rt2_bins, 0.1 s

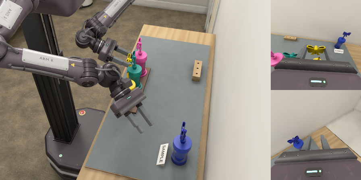R 516 -451 1101, 72 -44 -53, -52 -85 0, 33. L 362 -98 1075, 93 3 -37, 4 -100 3, 58. Base. Camera 614 -995 1823, -17 69 -71, 97 24 1

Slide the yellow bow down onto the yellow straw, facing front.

0 128 128 128 128 128 128 178 126 125 126 129 125 126 122 128 128 128
